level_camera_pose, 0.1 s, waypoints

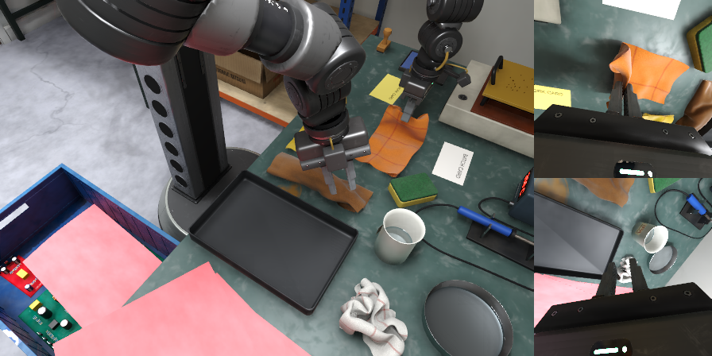R 133 533 399, 30 94 -14, 95 -29 7, 23. L 360 665 718, -6 99 -8, -57 -10 -82, 5. Base. Camera 741, 0 79 61, 100 0 0
R533633350530594486595471507023 L590666429494599492443490418005 B500500500

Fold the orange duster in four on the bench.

R533633346530594485595471510023 L588666427492599490443487419004
